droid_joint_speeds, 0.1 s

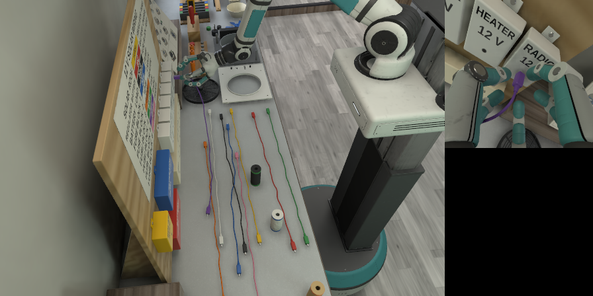R joints 42 60 100 -50 -55 124, 667 -332 253, 93 1 -37, -11 -95 -29, 45, tips 0 -30 146, 29 -10 146, 18 25 147, -18 24 146, -29 -9 146. Torso joints 922. Base. Camera 561 767 1059, -1 -65 -76, -100 8 -5

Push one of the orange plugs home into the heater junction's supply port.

[0.04, -0.32, 0.21, -0.17, 0.20, 0.16, 0.71, 0.000, 0.000, 0.000, 0.000, 0.000, 0.000, 0.000, 0.000, 0.000, 0.000, 0.000, 0.000, 0.000, 0.000, 0.000, -0.002, 0.000, 0.000, 0.00]
